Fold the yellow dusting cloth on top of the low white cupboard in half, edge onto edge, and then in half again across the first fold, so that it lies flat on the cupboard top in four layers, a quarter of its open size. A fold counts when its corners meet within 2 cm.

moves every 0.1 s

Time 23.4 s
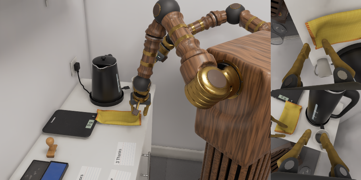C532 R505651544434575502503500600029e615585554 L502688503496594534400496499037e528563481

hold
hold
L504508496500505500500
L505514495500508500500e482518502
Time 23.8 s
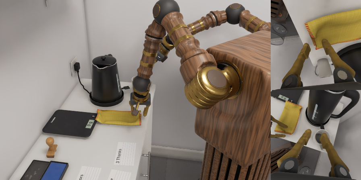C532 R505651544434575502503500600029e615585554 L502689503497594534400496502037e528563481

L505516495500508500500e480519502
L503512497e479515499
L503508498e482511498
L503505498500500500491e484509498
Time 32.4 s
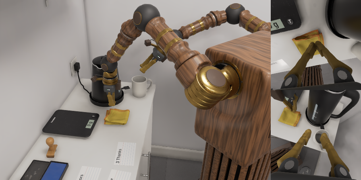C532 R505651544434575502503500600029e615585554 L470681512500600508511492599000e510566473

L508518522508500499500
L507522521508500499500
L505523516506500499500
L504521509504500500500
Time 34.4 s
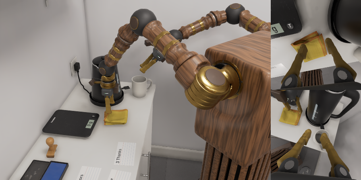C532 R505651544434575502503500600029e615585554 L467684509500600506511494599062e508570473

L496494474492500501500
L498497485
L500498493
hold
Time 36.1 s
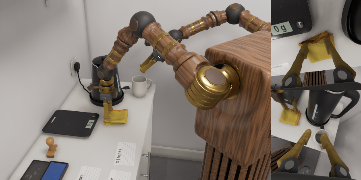C532 R505651544434575502503500600029e615585554 L465689503500600500511500599051e507573474

L499511497500500500510
hold
L500502498500500501503
L500501498
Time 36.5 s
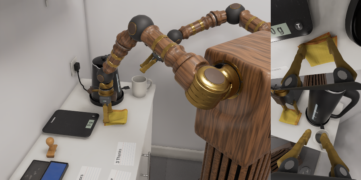C532 R505651544434575502503500600029e615585554 L465692503500600500511500599064e506576475

L500503498
hold
L501503498
hold
L501502498
L501498498
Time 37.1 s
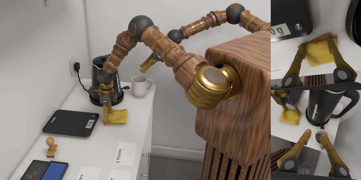C532 R505650544434575502503500600029e615585554 L465693503499600500511500599064e506576475

L501491498
L503479497
L505466495
L509454490
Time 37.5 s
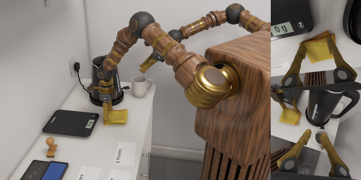C532 R505651544434575502503500600029e615585554 L465687503500600500511500599064e507571474

L513449486
L516448483e519469493
L517450483e520472493
L515460485e516481496
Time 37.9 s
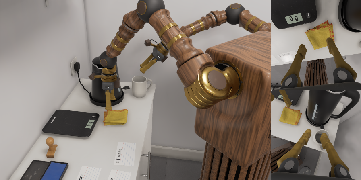C532 R505651544434575502503500600029e615585554 L470669498499600500511500599064e515555468

L511471489
L506484493
hold
hold
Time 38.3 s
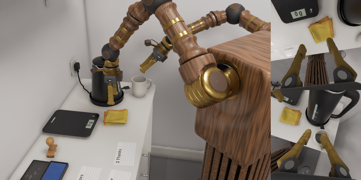C532 R505651544434575502503500600029e615585554 L473662495499600500511500599064e519549466

hold
L500502499501494498497
L499504499502488497492
L497509500503477495500
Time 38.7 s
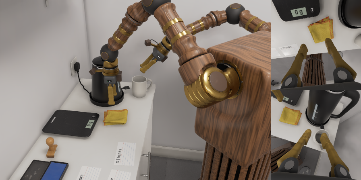C532 R505651544434575502503500600029e615585554 L472663495502600501502499600056e518550466

L496512501505469493493
L494515501506462492500
L493516501506458491494
L493517501506457491500
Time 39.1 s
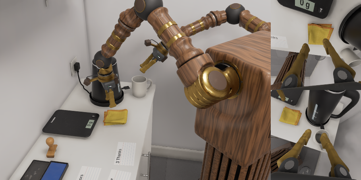C532 R505651544434575502503500600029e615585554 L470668496510599510457495590043e512554465

L493516502506456490493
L493516502507456491500
L492516501507457491494
L492518501506458491500
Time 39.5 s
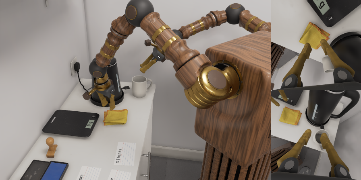C532 R505651544434575502503500600029e615585554 L467675497512596523417497555030e504559463

L492519501506461491500
L494522501505468493500
L496524500504477496500
L499522499502487498500
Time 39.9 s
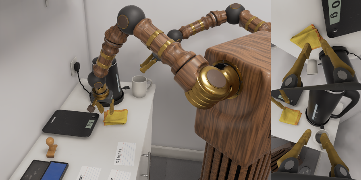C532 R505651544434575502503500600029e615585554 L465683498510594532402503521030e498564460

L500517498501495499497
L501510498
hold
L501500498500500501497
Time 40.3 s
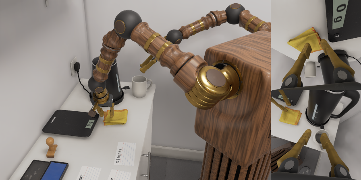C532 R505651544434575502503500600029e615585554 L465687498510594533402504519030e495568460

L501499498500500501497
L501499498500500500497
hold
hold
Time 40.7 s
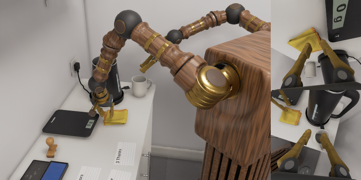C532 R505651544434575502503500600029e615585554 L465687498510594533402504519027e495568460

hold
L500503497
L500508496500499500500
L500511496e498523513
L500511497e499522513
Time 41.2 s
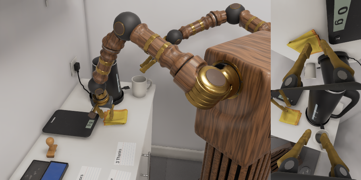C532 R505651544434575502503500600029e615585554 L464689498510594533402504518027e494570460

L501509498e500521513
L501507498e500520512
L501504498
L501503498501500500495
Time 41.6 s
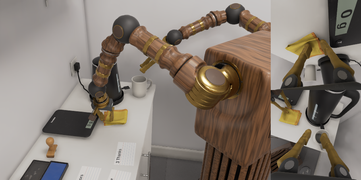C532 R505651544434575502503500600029e615585554 L464692498510594533402504518027e493572460

L502501498
L503500497500500500490
hold
L504499498500500501492
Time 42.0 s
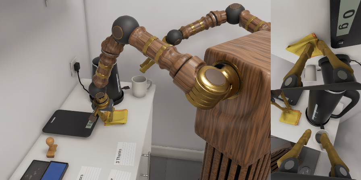C532 R505651544434575502503500600029e615585554 L465692498510594533402504518016e493572460

L507500497500500500492
L510501496501500500495
hold
L505499497
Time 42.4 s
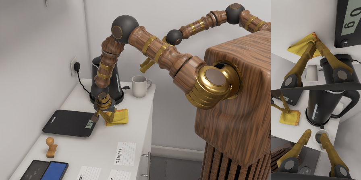C532 R505651544434575502503500600029e615585554 L468693497510594533402504519002e492572459

L502495497500499501500
L502490497
L503484495500496500500
L503479491500493500500
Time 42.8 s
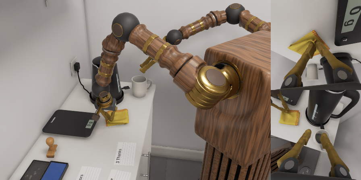C532 R505651544434575502503500600029e615585554 L468690497509594533402504517002e493569458

L503479490500491500500
L503483490500491500500
L503490493
hold
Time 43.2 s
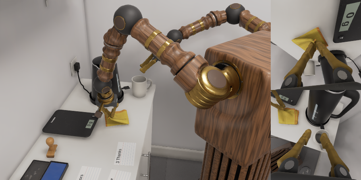C532 R505651544434575502503500600029e615585554 L469684494506594534400504508002e495563455

hold
hold
hold
L501502498501498496500
L501504499501497490500
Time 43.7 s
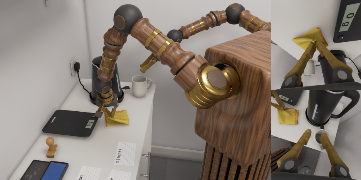C532 R505651544434575502503500600029e615585554 L469684494507594534400505507002e495563455

L500507499502495484500
L501509499502495481500
L501510499502494479500
L501509499502493479500
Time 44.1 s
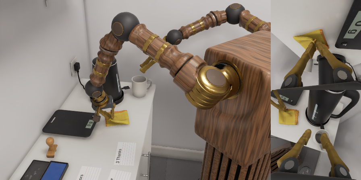C532 R505651544434575502503500600029e615585554 L469687495525590537404526501002e492570458

L501508499502494481500
L501506499502495484520
L501503499502497490500
hold
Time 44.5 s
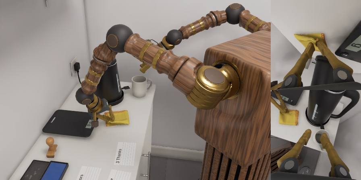C532 R505651544434575502503500600029e615585554 L469690495540582540411546496017e488579457

hold
L501498498500500500500
L501494498
L500489498500501501504
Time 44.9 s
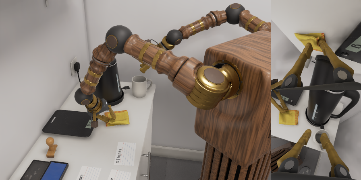C532 R505651544434575502503500600029e615585554 L469689495541582541412547496022e488579457

L499484499500506503500
L498481500500513506506
L498484502500523511500
L499489503500533515506
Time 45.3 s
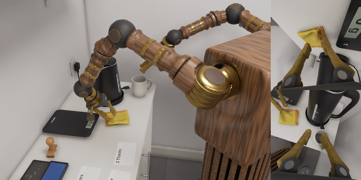C532 R505651544434575502503500600029e615585554 L468683495541585533409539513035e490575458

L499493503500539518500e518509528
L499496503500543519506
L499497503500544520500
L498497504500544520505
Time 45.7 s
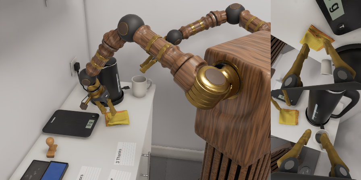C532 R505651544434575502503500600029e615585554 L467682497532594514421518559047e497573465

L498496505500544521500
L497496505500544520505
L498497504500543520500
L497497504500540518500
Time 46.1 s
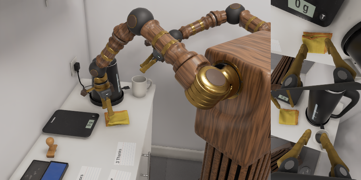C532 R505651544434575502503500600029e615585554 L466681499512599502460503592054e505569471

L498497503500531515500
L499497502500522510500
L499498500500512506500
L500499499500505502503
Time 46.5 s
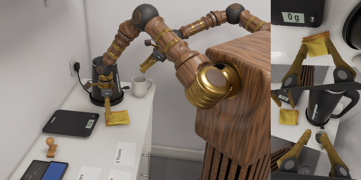C532 R505651544434575502503500600029e615585554 L465681500500600500485500599054e509566472

L500499499500501501500
L501499499
hold
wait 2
L502505495500500500493
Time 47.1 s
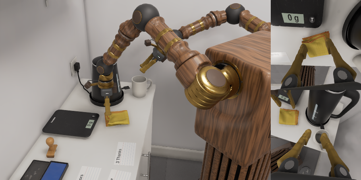C532 R505651544434575502503500600029e615585554 L465681500500600500485500599057e510566473

L503512491
L504520488
L503523487
L502521491
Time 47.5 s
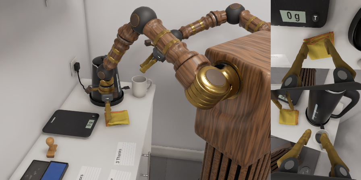C532 R505651544434575502503500600029e615585554 L466687497500600500486500599050e507569473

L501516497
L499511502
L499508503500500499503
L500505502
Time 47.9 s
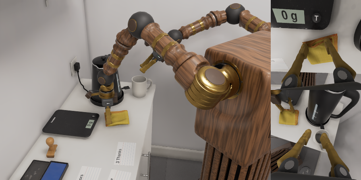C532 R505651544434575502503500600029e615585554 L466692497500600500486500599052e506573473

L500503501500500500505
L500501501
L500501501501500500505
L500501502
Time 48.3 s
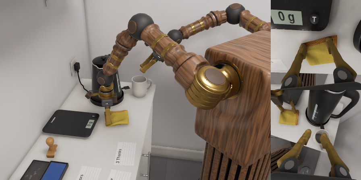C532 R505651544434575502503500600029e615585554 L466693498500600500486500599061e506574474

L500500502500500500503
L500501502
L500503500
L500503499
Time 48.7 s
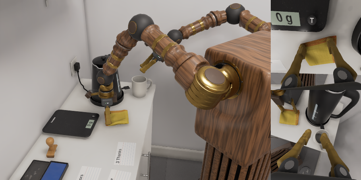C532 R505651544434575502503500600029e615585554 L465693500500600500486500599064e506575474

hold
L501500499
L501495498
L501482498
L500470498
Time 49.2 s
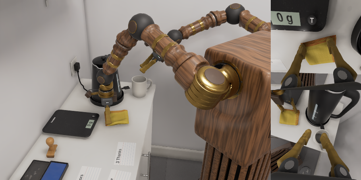C532 R505651544434575502503500600029e615585554 L465691500500600500486500599064e506574474

L500466499
L501471498
L501483498
hold
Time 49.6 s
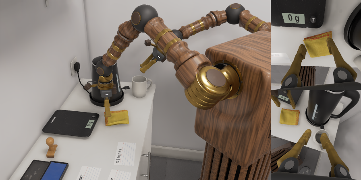C532 R505651544434575502503500600029e615585554 L465681499500600500486500599064e509566472

L501497499
hold
hold
L503494496
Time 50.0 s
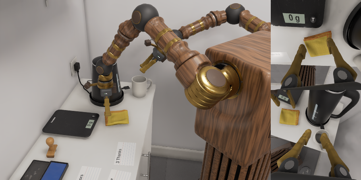C532 R505651544434575502503500600029e615585554 L465681500500600500486500599064e509566472

L506488493
L510478489
L514469486
L516463483
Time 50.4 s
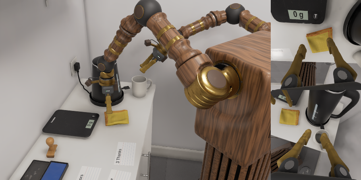C532 R505651544434575502503500600029e615585554 L468674497500600500486500599064e512559470

L517463483
L514470486
L510478490
L506488493
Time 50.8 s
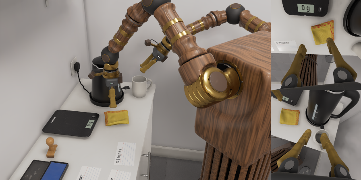C532 R505651544434575502503500600029e615585554 L473663492500600500486500599064e518549465

hold
hold
hold
hold
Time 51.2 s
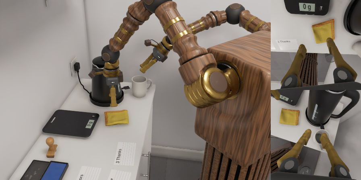C532 R505651544434575502503500600029e615585554 L473662491500600500486500599064e519548464

L501499499
hold
hold
hold
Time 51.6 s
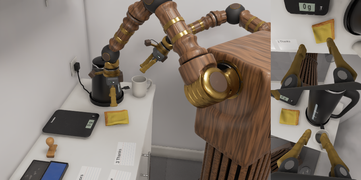C532 R505651544434575502503500600029e615585554 L473662492500600500486500599064e519548465

hold
hold
hold
hold
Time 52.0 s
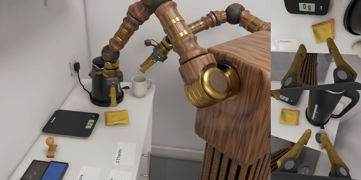C532 R505651544434575502503500600029e615585554 L473662492500600500486500599064e519548465

done
